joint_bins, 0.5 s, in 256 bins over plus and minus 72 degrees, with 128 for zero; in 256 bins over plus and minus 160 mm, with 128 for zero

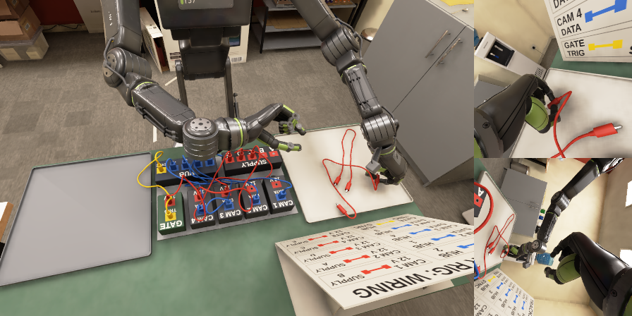R joints 60 4 -51 51 124 -66 -150, 568 142 242, 44 85 -31, -83 51 22, 13, tips 15 27 124, 15 67 125, 6 43 74, -10 41 66, -22 39 59. L joints 51 35 -48 50 19 -68 66, 608 466 17, -8 6 -100, -61 -79 0, 1, tips 18 -33 107, 19 -55 109, 6 -44 64, -10 -41 57, -22 -41 52. Torso joints 430. Base. Camera 849 -76 625, -54 15 -82, 20 98 5

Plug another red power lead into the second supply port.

128 128 128 128 128 128 128 35 128 128 128 128 128 128 128 128 128 128 128 128 128 128 128 123 141 125 139 146 150 96 1 128 128 128 128 128 128 128 127 128 128 127 127 128 127 127 129 128 128 128
